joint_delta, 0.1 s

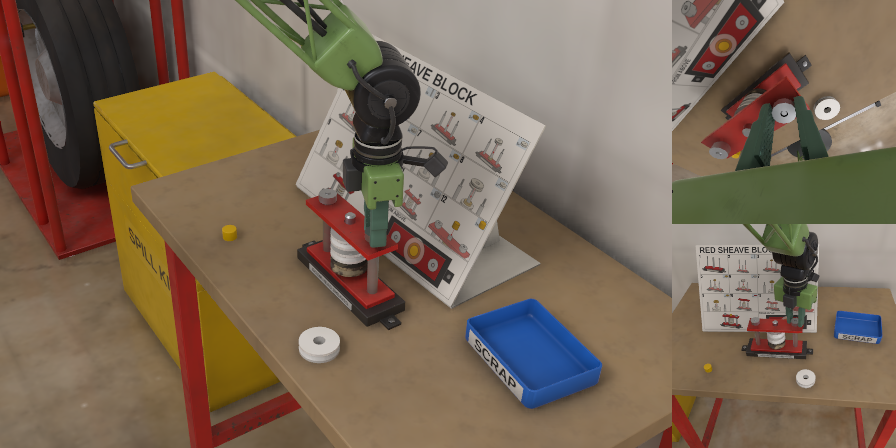R joints 8 46 90 0 43 2, 931 -127 123, 1 0 -100, -17 -99 0, 27. Torso joints 687. Base. Camera 520 -1070 857, 29 77 -57, 94 -34 1

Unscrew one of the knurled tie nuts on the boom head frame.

R501500500502505288473 B500500500
